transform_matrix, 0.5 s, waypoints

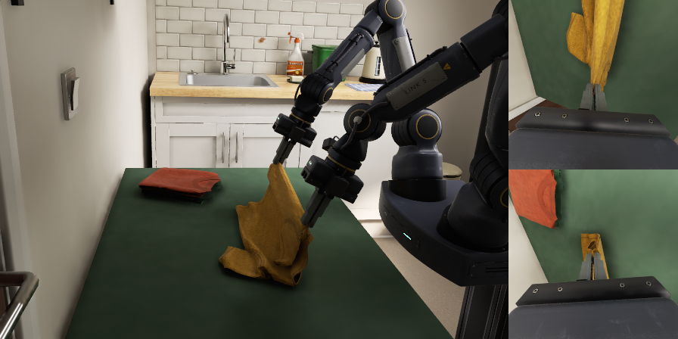R 458 -197 148, 41 -1 -91, -91 3 -41, 3. L 471 195 149, 42 -1 -91, -91 3 -42, 3. Base. Camera 726 1060 551, -15 -94 -32, -99 14 4
right matrix: -0.038 -0.911 0.412 0.458 -0.999 0.035 -0.014 -0.197 -0.002 -0.412 -0.911 0.148; gripper: 0.003
left matrix: -0.036 -0.907 0.420 0.471 -0.999 0.033 -0.015 0.195 0.000 -0.420 -0.908 0.149; gripper: 0.003
base: 0.000 0.000 0.000

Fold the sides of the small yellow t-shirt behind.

right matrix: -0.037 -0.939 0.343 0.405 -0.999 0.036 -0.009 -0.200 -0.004 -0.343 -0.939 0.096; gripper: 0.000
left matrix: -0.037 -0.936 0.351 0.418 -0.999 0.035 -0.012 0.193 -0.001 -0.352 -0.936 0.096; gripper: 0.000
